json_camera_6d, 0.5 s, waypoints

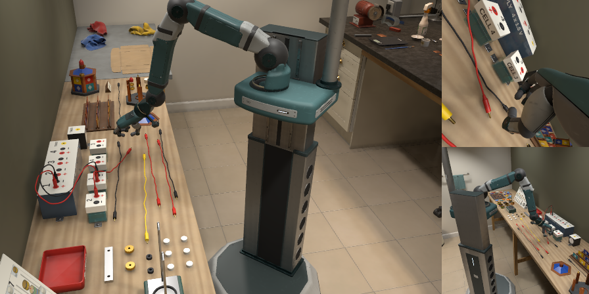R -383 -45 1794, -13 61 79, -97 8 -22, 10, tips 17 29 106, 18 65 108, 7 43 74. Base. Camera 947, 1 -86 -50
{"arm": {"position": [-0.383, -0.045, 1.794], "rotation": [0.194, 0.792, -0.579, -0.973, 0.079, -0.217], "gripper": 0.010, "thumb": [0.017, 0.029, 0.106], "index": [0.018, 0.065, 0.108], "middle": [0.007, 0.043, 0.074]}, "base": [0.000, 0.000, 0.000]}

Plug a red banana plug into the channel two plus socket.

{"arm": {"position": [-0.391, -0.015, 1.834], "rotation": [0.212, 0.798, -0.564, -0.972, 0.110, -0.208], "gripper": 0.010, "thumb": [0.017, 0.029, 0.107], "index": [0.018, 0.064, 0.108], "middle": [0.007, 0.043, 0.074]}, "base": [0.000, 0.000, 0.000]}
